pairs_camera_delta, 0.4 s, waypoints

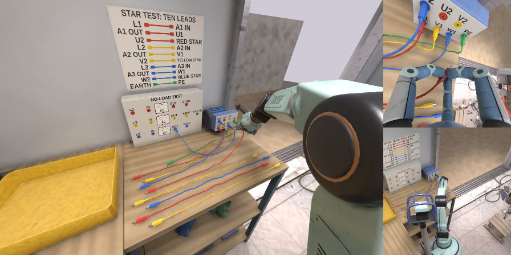R 270 2 677, -2 31 95, 98 -20 9, 7, tips 0 -13 133, 7 4 132, -11 8 134. Base. Head -24 30. Camera 1307, 0 -86 -51

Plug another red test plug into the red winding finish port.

position x=-39 y=-20 z=+22 rotation rx=+2.3 ry=-26.4 rz=-8.0 grip=-7 thumb thumb_x=+0 thumb_y=+5 thumb_z=-3 index index_x=+0 index_y=+0 index_z=+0 middle middle_x=+5 middle_y=-6 middle_z=-5 | base forward=+0 left=+0 turn_left=+0.0 | head pan=+0.1 tilt=+0.0
